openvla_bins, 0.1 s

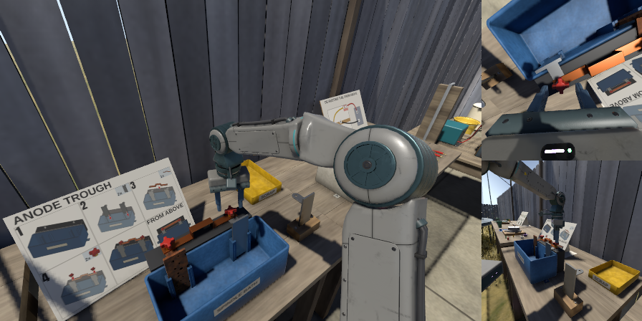R -33 133 680, 0 85 53, -98 12 -19, 54. Base. Camera 657, 0 -85 -53

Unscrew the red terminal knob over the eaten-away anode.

122 130 124 129 163 150 125 128 128 128
